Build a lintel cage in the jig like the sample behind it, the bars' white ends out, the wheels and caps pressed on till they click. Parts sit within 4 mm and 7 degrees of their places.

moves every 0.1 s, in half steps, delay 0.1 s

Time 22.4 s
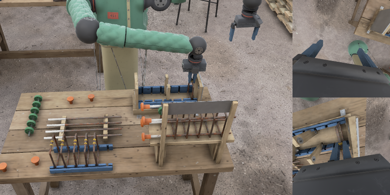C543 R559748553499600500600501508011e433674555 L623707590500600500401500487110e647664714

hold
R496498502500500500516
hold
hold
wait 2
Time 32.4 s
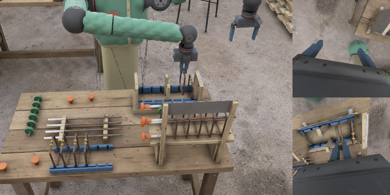C543 R547733552500600500600500508011e420662555 L623707590500600500401500487110e647665714

hold
hold
R496504502
R496514502
R496524502
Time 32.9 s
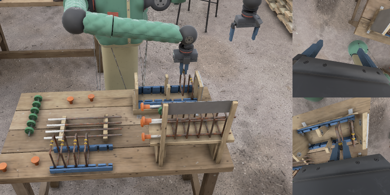C543 R547734552500600500600500508011e420663555 L623707590500600500401500487110e647664714

R496534502
R496542502498500502500
R498544502
R498534502500500500500
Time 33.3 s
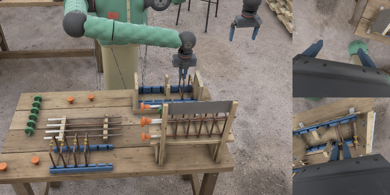C543 R547742552500600499600500508011e421667554 L623707590500600500401500487110e647664714

R498520502
R496508500
R496502502
hold
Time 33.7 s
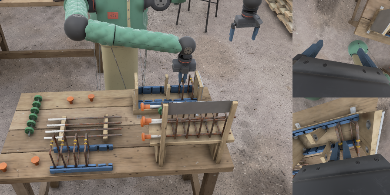C543 R547748552500600500600500508011e422670553 L623707590500600500401500487110e647664714

hold
hold
R498496500500500500516
hold
hold
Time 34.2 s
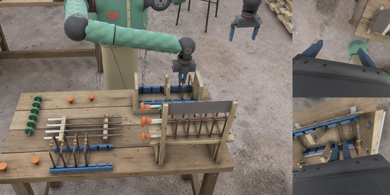C543 R547749552500600500600500508017e422670553 L623707590500600500401500487110e647664714

hold
R498490502
R498474502e514490506
R490458498e504482506
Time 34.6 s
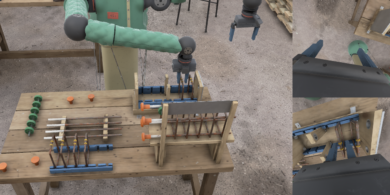C543 R547747552500600500600500508027e422670553 L623707590500600500401500487110e647664714

R476446490
R456446477
R437458467
R421474458
